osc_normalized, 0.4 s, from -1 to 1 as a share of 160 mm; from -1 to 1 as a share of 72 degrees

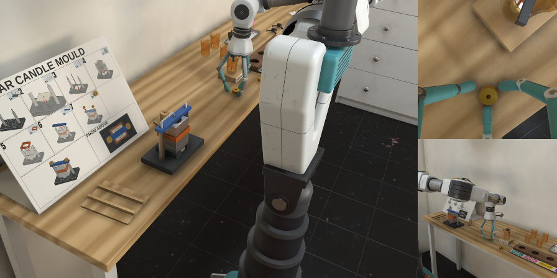R 365 -496 14, 0 0 -100, -94 -34 0, 40, tips 0 -27 200, 23 13 200, -23 13 199. Base. Camera -131 678 718, 36 -72 -59, -87 -49 6

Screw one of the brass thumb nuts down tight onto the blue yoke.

[0.000, 0.000, 0.000, 0.000, 0.000, 0.000, 0.76, 0.000, 0.059, 0.000, -0.043, -0.025, 0.001, 0.045, -0.024, 0.000, 0.000, 0.000, 0.000]
